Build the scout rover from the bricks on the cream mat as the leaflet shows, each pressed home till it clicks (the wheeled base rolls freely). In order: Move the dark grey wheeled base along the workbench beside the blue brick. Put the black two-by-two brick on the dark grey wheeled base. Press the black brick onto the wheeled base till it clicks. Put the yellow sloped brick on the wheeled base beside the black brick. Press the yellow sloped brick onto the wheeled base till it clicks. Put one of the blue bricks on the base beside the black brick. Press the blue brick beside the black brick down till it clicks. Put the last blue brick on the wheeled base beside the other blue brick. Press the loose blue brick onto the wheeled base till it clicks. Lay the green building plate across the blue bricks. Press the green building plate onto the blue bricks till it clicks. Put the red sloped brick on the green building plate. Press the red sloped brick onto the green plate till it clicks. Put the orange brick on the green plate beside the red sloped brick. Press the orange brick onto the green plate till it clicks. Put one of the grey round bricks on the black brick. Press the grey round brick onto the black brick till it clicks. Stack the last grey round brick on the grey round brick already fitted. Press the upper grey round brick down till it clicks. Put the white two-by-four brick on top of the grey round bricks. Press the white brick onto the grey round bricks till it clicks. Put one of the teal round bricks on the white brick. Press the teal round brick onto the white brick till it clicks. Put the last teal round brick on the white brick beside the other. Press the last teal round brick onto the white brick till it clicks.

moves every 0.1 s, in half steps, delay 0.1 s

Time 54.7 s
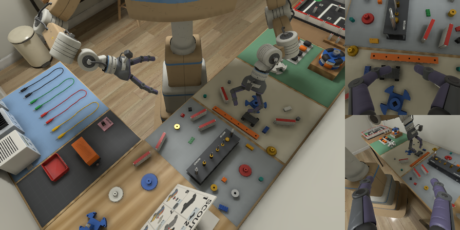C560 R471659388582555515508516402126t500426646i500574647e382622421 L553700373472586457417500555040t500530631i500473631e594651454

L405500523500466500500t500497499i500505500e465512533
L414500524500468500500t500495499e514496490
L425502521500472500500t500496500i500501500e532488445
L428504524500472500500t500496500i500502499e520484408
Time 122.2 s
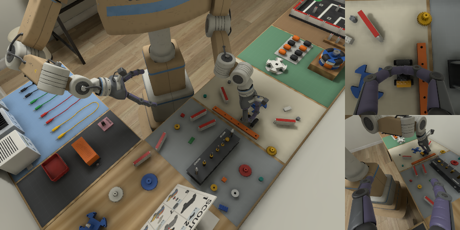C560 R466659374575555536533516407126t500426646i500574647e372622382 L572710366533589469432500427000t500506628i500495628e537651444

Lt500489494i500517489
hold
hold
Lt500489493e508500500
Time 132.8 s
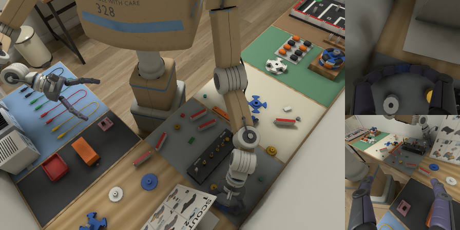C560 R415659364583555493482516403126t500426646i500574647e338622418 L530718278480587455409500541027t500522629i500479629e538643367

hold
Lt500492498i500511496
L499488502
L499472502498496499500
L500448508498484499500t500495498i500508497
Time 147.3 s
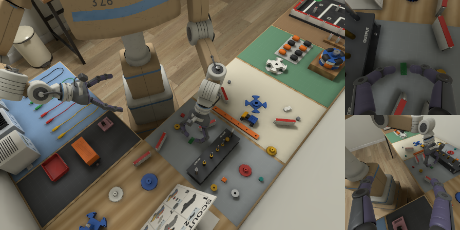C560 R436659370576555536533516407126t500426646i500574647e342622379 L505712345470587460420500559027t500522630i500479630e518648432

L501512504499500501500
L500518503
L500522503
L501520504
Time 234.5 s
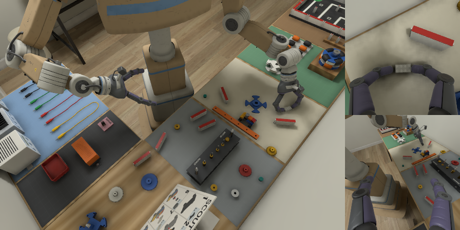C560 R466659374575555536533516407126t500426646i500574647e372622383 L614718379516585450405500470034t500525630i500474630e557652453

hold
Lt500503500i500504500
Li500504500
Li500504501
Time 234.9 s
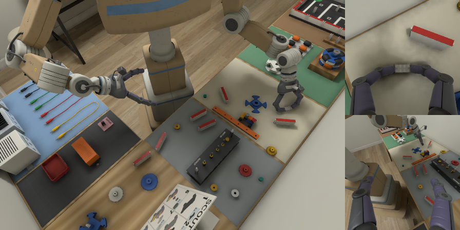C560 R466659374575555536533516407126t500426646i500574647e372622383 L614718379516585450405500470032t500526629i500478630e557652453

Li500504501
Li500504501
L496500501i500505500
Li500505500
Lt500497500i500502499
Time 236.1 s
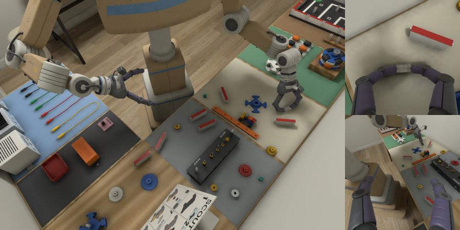C560 R466659374575555536533516407126t500426646i500574647e372622383 L613718379515585450404500470026t500524629i500481630e557652453

L494460500500496500500
L475438496501486499500t500494498i500509496
L451428491501478499500t500495498i500508497
L419440483500472500500t500494498i500509496
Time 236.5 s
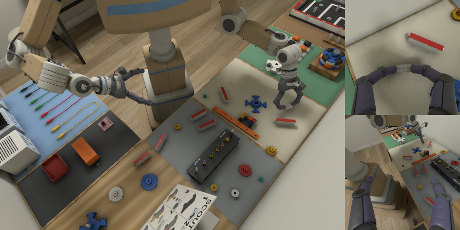C560 R466659374575555536533516407126t500426646i500574647e372622383 L610709378519586452407501464027t500524630i500481630e549653454

L393462473499470499500t500493497i500511495
L378482471497470500500i500512495e524504543
L375496474499470501500t500492496i500513494
L388504479501472501500
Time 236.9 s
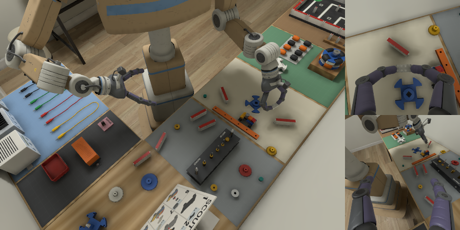C560 R466659374576555536533516407126t500426646i500574647e372622383 L583702371531585457419500442026t500524630i500481630e552654461

L399508482500474500500
L427512486500480500500
L455514493500488500500
L479508498t500493497i500511495
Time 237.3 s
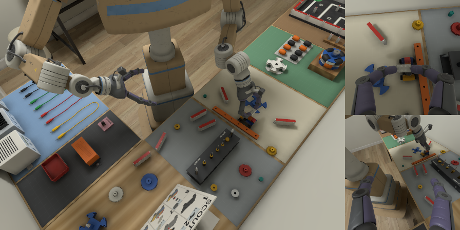C560 R466659374575555536533516407126t500426646i500574647e372622383 L568705368537585462428500431026t500524630i500481630e552653452

Lt500496498i500507497
Lt500497499i500506498
Lt500496499
L500498503
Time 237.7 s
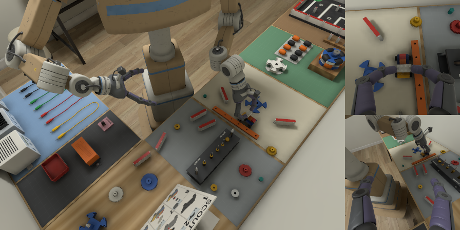C560 R466659374575555536533516407126t500426646i500574647e372622383 L567705368537585462428500430027t500525630i500481631e551653451

L498500504
L498502504501498501500
hold
hold
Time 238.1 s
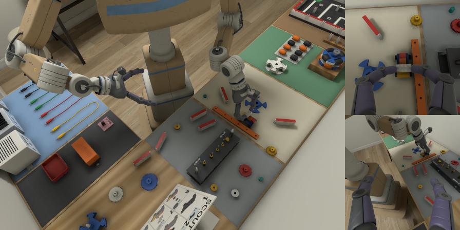C560 R466659374576555536533516407126t500426646i500574647e372622383 L566706368537585463429500430027t500525630i500481631e550653451

L501500504
L501502504
L500502503
L500502503
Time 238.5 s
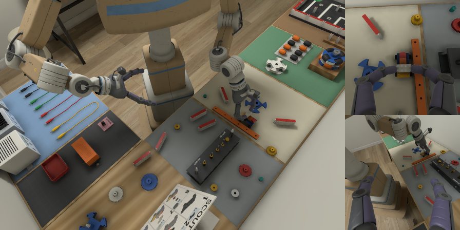C560 R466659374576555536533516407126t500426646i500574647e372622383 L566707368537585463429500430027t500525630i500481631e550653452

L503502503i500507497
L504502504t500495498i500509497
L505500506t500494498i500510496
Lt500493497
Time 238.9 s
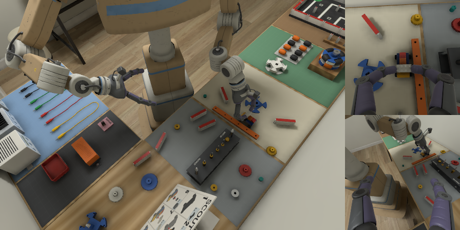C560 R466659374576555536533516407126t500426646i500574647e372622383 L567707369537585463429500430027t500525630i500481630e550653452

L505500506t500492497i500511495
Lt500493497
Lt500492497
Li500513494
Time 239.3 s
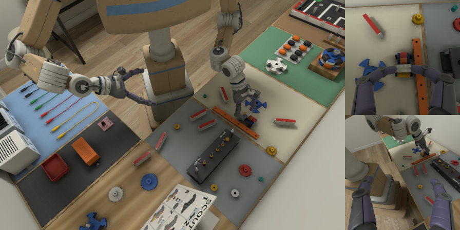C560 R466659374576555536533516407126t500426646i500574647e372622383 L567707369537585463429500430026t500524629i500481630e550653452

Lt500494498i500509496
Lt500496499i500506498
hold
hold
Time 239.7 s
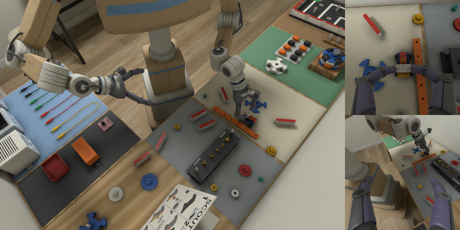C560 R466659374576555536533516407126t500426646i500574647e372622383 L567707369537585463429500430027t500524630i500481631e550653452

Li500507497
hold
Lt500498499i500504499
L499496501t500499500i500501500
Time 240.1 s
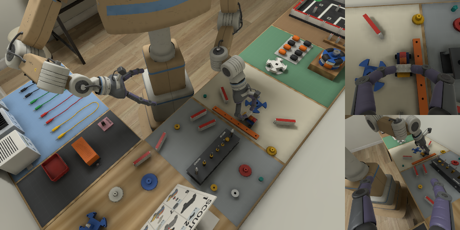C560 R466659374576555536533516407126t500426646i500574647e372622383 L567707369537585463429500430028t500525630i500480631e550653452

Lt500502500i500498500
Lt500504500i500496500
L501490501t500505500
L500478503t500503500i500497500
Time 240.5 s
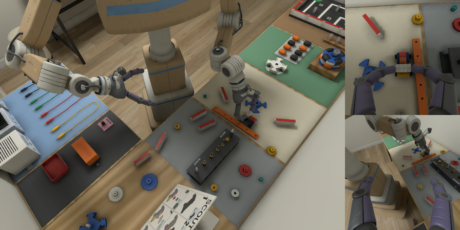C560 R466659374576555536533516407126t500426646i500574647e372622383 L567706369537585463429500430036t500529630i500477631e551653452

L500474503t500499500i500497500
hold
L501494501
Lt500499500
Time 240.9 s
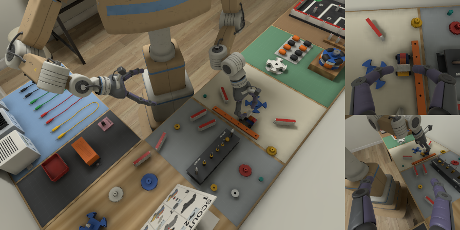C560 R466659374576555536533516407126t500426646i500574647e372622383 L567703369537585463429500430036t500527630i500474631e552652451

hold
hold
L501496501500502500500t500501500i500498499
hold
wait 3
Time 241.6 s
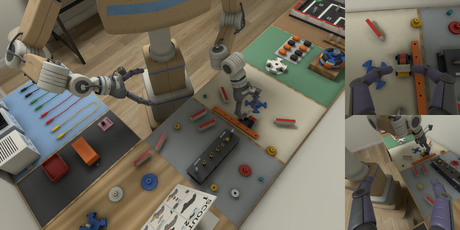C560 R466659374576555536533516407126t500426646i500574647e372622383 L567703369536585463428500430039t500528630i500473630e553652451

L500504503499502501500
L500512503
L500514503
L500512503
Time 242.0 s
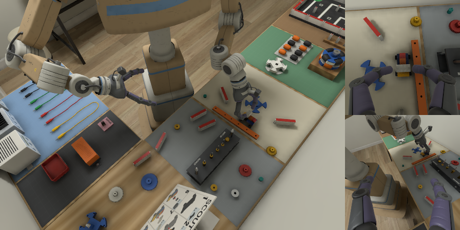C560 R466659374576555536533516407126t500426646i500574647e372622383 L567706369536586462428500431039t500528630i500472630e551653453

L500506500
hold
hold
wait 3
L503496503
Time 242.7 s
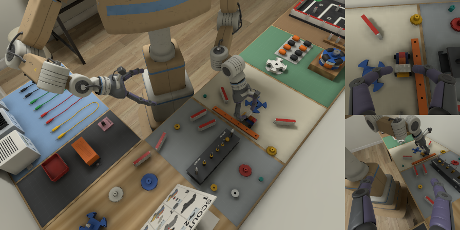C560 R466659374576555536533516407126t500426646i500574647e372622383 L567707369536585462428500431039t500528630i500472630e550653453

hold
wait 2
Lt500494500i500505500
hold
hold
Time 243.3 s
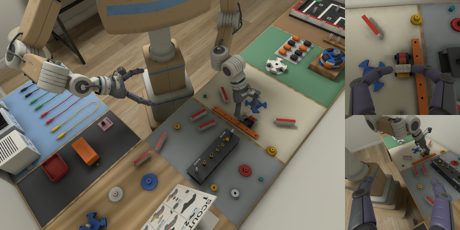C560 R466659374576555536533516407126t500426646i500574647e372622383 L567707369536585462428500431030t500523630i500476630e550653453

Lt500498500i500505500
Lt500502500i500501500
Lt500500499i500504499
Lt500498498i500505498
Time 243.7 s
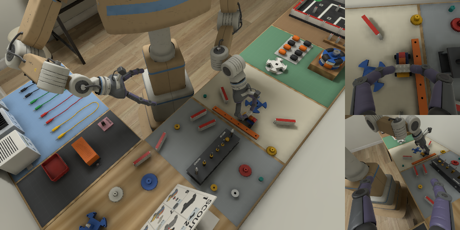C560 R466659374576555536533516407126t500426646i500574647e372622383 L567707369536585462428500431029t500524630i500478630e550653453

hold
Lt500495498i500506498
Lt500496499
hold
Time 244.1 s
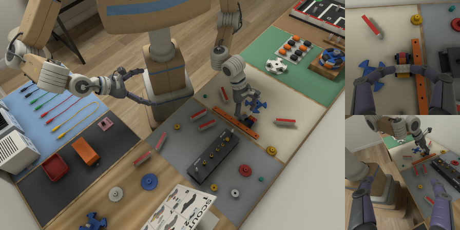C560 R466659374576555536533516407126t500426646i500574647e372622383 L567707369536585462428500431028t500523629i500479630e550653453

hold
L501494501
hold
L500494503
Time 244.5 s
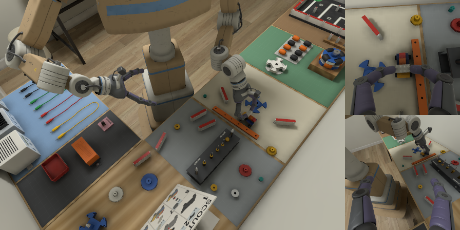C560 R466659374576555536533516407126t500426646i500574647e372622383 L567706369536585462428500431028t500523630i500479630e550653453

hold
hold
hold
hold
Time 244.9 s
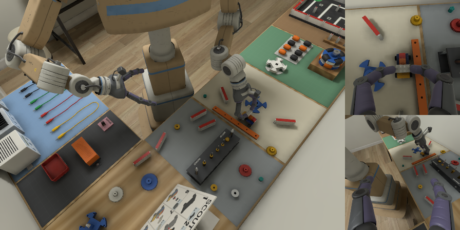C560 R466659374576555536533516407126t500426646i500574647e372622383 L567706369536585462428500431028t500523630i500479630e550653453

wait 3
L500494503
L500492503500498500500
L501492504
L501496504
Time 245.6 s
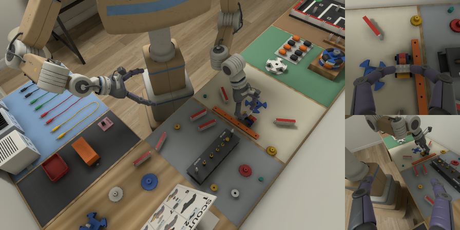C560 R466659374576555536533516407126t500426646i500574647e372622383 L567705369536585463428500430028t500523630i500479630e551653452

L500500503
hold
L501502501
L501502501
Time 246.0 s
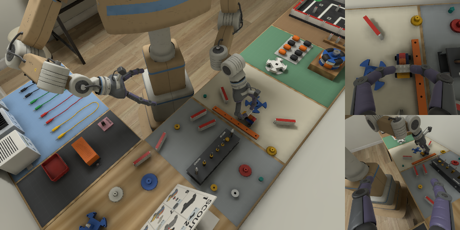C560 R466659374576555536533516407126t500426646i500574647e372622383 L567706369536585463428500430028t500523630i500479630e550653452

hold
L499498501
L497498500
hold
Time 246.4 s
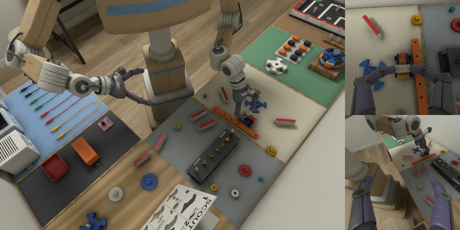C560 R466659374576555536533516407126t500426646i500574647e372622383 L566706368536586463428500430028t500523630i500479630e550653452

hold
hold
L501492501e510498496
L500488503
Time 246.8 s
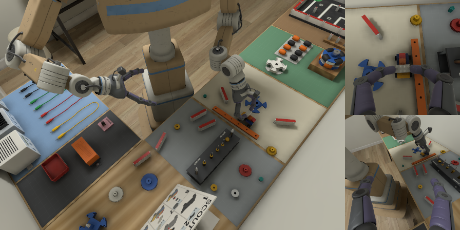C560 R466659374576555536533516407126t500426646i500574647e372622383 L566706368536585463428500430028t500523630i500479630e551653452

hold
hold
L499500501
L497502503
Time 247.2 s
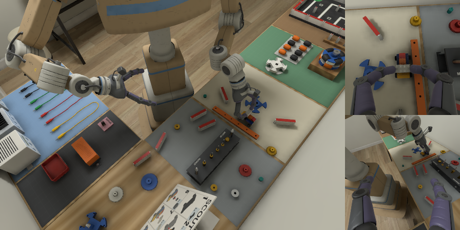C560 R466659374576555536533516407126t500426646i500574647e372622383 L566705368536585463428500430028t500523630i500479630e551653452

L497502503
L499502501
L501502501
L500502503
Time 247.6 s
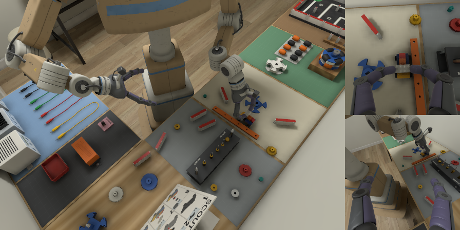C560 R466659374576555536533516407126t500426646i500574647e372622383 L566706368536585463428500430028t500523630i500479630e551653452

L501500504
L503498506
L504496504
L504498504
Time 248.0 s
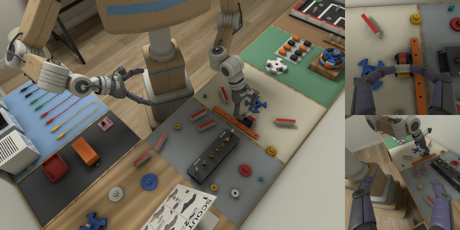C560 R466659374576555536533516407126t500426646i500574647e372622383 L566706369536585463428500430028t500523630i500479630e551653452

hold
hold
L500492503
L500488503
